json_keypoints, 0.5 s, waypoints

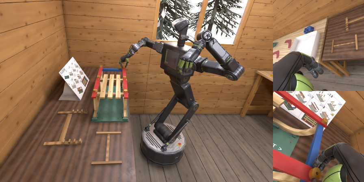R 349 -402 222, -2 -3 -100, 83 -55 0, 19, tips 14 29 124, 23 63 126, 6 63 125, -10 43 56, -22 42 51. L 362 401 481, 1 1 -100, -99 -17 -1, 33, tips 16 -23 124, 24 -71 126, 7 -71 125, -10 -40 66, -21 -39 60. Base. Camera 1078 1041 831, -47 -74 -48, -87 50 7
{"right": {"points": [350.7, -399.4, 341.5, 332.5, -391.8, 221.5, 365.0, -413.2, 221.6], "thumb": [13.5, 29.4, 124.0], "index": [23.5, 63.2, 125.6], "middle": [6.1, 63.4, 125.2], "ring": [-10.2, 42.6, 55.9], "little": [-21.9, 41.9, 50.6]}, "left": {"points": [361.1, 400.1, 600.6, 336.3, 396.4, 480.4, 388.2, 405.2, 480.9], "thumb": [15.6, -23.2, 124.1], "index": [23.8, -71.0, 125.5], "middle": [6.5, -70.5, 125.1], "ring": [-9.9, -40.4, 65.7], "little": [-21.5, -38.6, 59.7]}, "base": [0.0, 0.0, 0.000]}

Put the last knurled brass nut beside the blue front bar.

{"right": {"points": [355.5, -402.6, 340.5, 351.1, -391.0, 220.6, 348.9, -414.8, 220.7], "thumb": [15.3, 38.3, 122.1], "index": [22.4, 58.1, 124.6], "middle": [6.1, 59.4, 124.2], "ring": [-10.3, 42.8, 55.7], "little": [-21.4, 41.4, 51.3]}, "left": {"points": [362.6, 400.2, 600.1, 337.6, 396.5, 479.9, 389.6, 405.3, 480.4], "thumb": [16.0, -23.4, 124.9], "index": [23.8, -70.9, 125.5], "middle": [6.2, -71.1, 125.8], "ring": [-9.9, -40.6, 65.0], "little": [-21.0, -39.1, 59.3]}}
